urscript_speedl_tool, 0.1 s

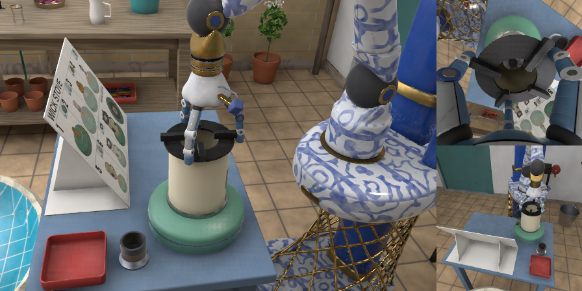R 7 470 693, 3 100 0, -99 3 -12, 132, tips 0 -70 148, 68 37 146, -66 36 147. Base. Camera 1424, 4 58 82, 100 -7 0

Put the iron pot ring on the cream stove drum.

speedl(in_tool([0.002, -0.008, 0.023, -0.05, -0.01, 0.00]), a=5)
rq_move(44)
set_thumb([0.000, 0.000, 0.000])
set_index([0.000, 0.000, 0.000])
set_middle([0.000, 0.000, 0.000])
set_base([0.000, 0.000, 0.00])
